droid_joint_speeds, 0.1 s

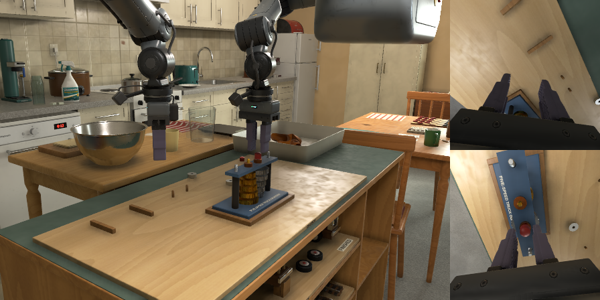R joints 87 10 -115 119 -69 -14 -72, 284 -28 170, 0 0 -100, 100 -1 0, 28. L joints 85 39 -107 107 -72 -9 21, 429 191 178, 0 0 -100, 70 -72 0, 48. Torso joints 767. Base. Camera -235 882 425, 55 -80 -25, -82 -57 1

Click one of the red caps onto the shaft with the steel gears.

[-0.08, -0.01, -0.06, -0.08, 0.05, -0.07, -0.07, 0.70, 0.00, 0.00, 0.00, 0.00, 0.00, 0.00, 0.00, 0.48, 0.000, 0.000, 0.000, 0.00]
